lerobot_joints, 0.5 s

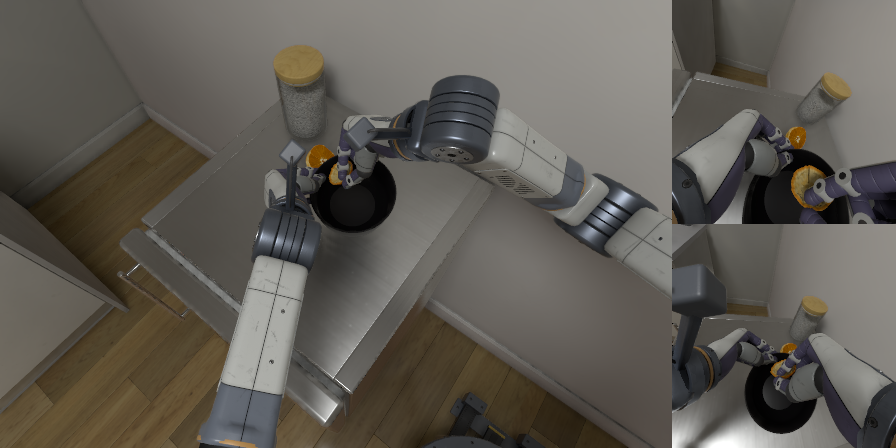R joints 44 38 -24 111 33 -96 66, 607 -248 201, 16 30 -94, 88 -48 0, 0, tips 16 38 124, 16 54 125, 7 45 63, -10 43 56, -22 42 51. L joints 76 -5 -86 55 58 -34 103, 673 -248 147, -4 -84 -54, -96 -12 24, 0, tips 13 -40 124, 21 -50 126, 4 -54 124, -12 -53 122, -28 -50 109. Torso joints 721. Camera 396 27 671, 32 -37 -87, -79 -62 -3
{"right_j1.pos": 44.2, "right_j2.pos": 37.6, "right_j3.pos": -24.4, "right_j4.pos": 110.6, "right_j5.pos": 32.8, "right_j6.pos": -96.5, "right_j7.pos": 65.6, "right_grip.pos": 0, "right_thumb_x.pos": 15.8, "right_thumb_y.pos": 38.4, "right_thumb_z.pos": 123.6, "right_index_x.pos": 16.4, "right_index_y.pos": 53.7, "right_index_z.pos": 125.2, "right_middle_x.pos": 6.6, "right_middle_y.pos": 45.1, "right_middle_z.pos": 63.2, "right_ring_x.pos": -10.1, "right_ring_y.pos": 43.1, "right_ring_z.pos": 56.1, "right_little_x.pos": -21.9, "right_little_y.pos": 42.0, "right_little_z.pos": 50.9, "left_j1.pos": 76.4, "left_j2.pos": -4.8, "left_j3.pos": -86.3, "left_j4.pos": 55.0, "left_j5.pos": 57.9, "left_j6.pos": -33.7, "left_j7.pos": 103.2, "left_grip.pos": 0, "left_thumb_x.pos": 13.4, "left_thumb_y.pos": -39.9, "left_thumb_z.pos": 123.7, "left_index_x.pos": 21.3, "left_index_y.pos": -50.1, "left_index_z.pos": 125.5, "left_middle_x.pos": 4.4, "left_middle_y.pos": -54.1, "left_middle_z.pos": 123.7, "left_ring_x.pos": -11.6, "left_ring_y.pos": -52.7, "left_ring_z.pos": 122.0, "left_little_x.pos": -28.0, "left_little_y.pos": -50.2, "left_little_z.pos": 109.2, "t1.pos": 721.1}

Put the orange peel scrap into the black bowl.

{"right_j1.pos": 36.3, "right_j2.pos": 39.6, "right_j3.pos": -27.9, "right_j4.pos": 115.0, "right_j5.pos": 23.2, "right_j6.pos": -87.7, "right_j7.pos": 65.8, "right_grip.pos": 0, "right_thumb_x.pos": 15.3, "right_thumb_y.pos": 43.2, "right_thumb_z.pos": 122.2, "right_index_x.pos": 17.4, "right_index_y.pos": 48.2, "right_index_z.pos": 123.2, "right_middle_x.pos": 6.6, "right_middle_y.pos": 45.1, "right_middle_z.pos": 63.6, "right_ring_x.pos": -10.2, "right_ring_y.pos": 43.5, "right_ring_z.pos": 56.2, "right_little_x.pos": -21.8, "right_little_y.pos": 41.2, "right_little_z.pos": 51.8, "left_j1.pos": 76.5, "left_j2.pos": -4.7, "left_j3.pos": -86.2, "left_j4.pos": 55.1, "left_j5.pos": 58.4, "left_j6.pos": -33.9, "left_j7.pos": 103.1, "left_grip.pos": 0, "left_thumb_x.pos": 28.8, "left_thumb_y.pos": -79.0, "left_thumb_z.pos": 100.7, "left_index_x.pos": 18.1, "left_index_y.pos": -23.1, "left_index_z.pos": 110.4, "left_middle_x.pos": 4.6, "left_middle_y.pos": -48.2, "left_middle_z.pos": 121.0, "left_ring_x.pos": -11.5, "left_ring_y.pos": -43.7, "left_ring_z.pos": 117.0, "left_little_x.pos": -27.9, "left_little_y.pos": -50.2, "left_little_z.pos": 109.2, "t1.pos": 721.2}
